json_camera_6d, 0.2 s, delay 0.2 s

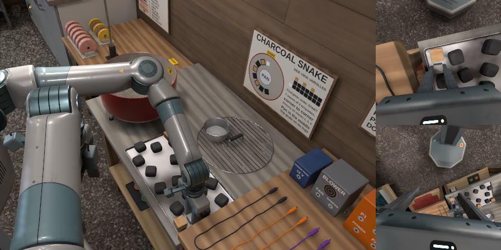R -218 160 675, -3 72 70, -1 -70 72, 128. L 14 325 1108, -3 71 70, -49 -62 61, 29. Base. Camera 1034, 3 -72 -70
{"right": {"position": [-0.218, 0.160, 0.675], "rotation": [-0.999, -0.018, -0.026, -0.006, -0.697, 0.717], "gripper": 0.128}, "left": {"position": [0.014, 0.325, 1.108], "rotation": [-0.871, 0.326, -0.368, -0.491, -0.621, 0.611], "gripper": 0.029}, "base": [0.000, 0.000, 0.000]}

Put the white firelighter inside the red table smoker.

{"right": {"position": [-0.218, 0.160, 0.675], "rotation": [-0.999, -0.018, -0.026, -0.006, -0.696, 0.718], "gripper": 0.128}, "left": {"position": [0.010, 0.261, 1.077], "rotation": [-0.870, 0.323, -0.371, -0.491, -0.621, 0.611], "gripper": 0.020}, "base": [0.001, 0.000, -0.001]}
